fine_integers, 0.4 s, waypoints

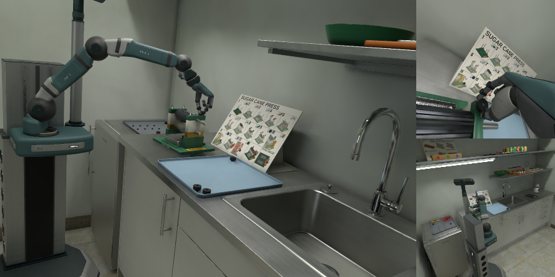R 347 619 1096, 1 0 -100, 44 90 1, 4, tips 2 32 124, 28 57 125, 7 45 70. Base. Camera 1587 -317 1371, -76 60 -25, 59 80 12
34724,61876,109590,6999,30567,70,384,165,3207,12426,2812,5716,12524,667,4465,6955,0,0,0

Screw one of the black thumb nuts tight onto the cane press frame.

34776,61782,109647,7070,30588,-51,0,1785,4433,12108,2112,4616,12024,670,4466,6880,-10,0,5
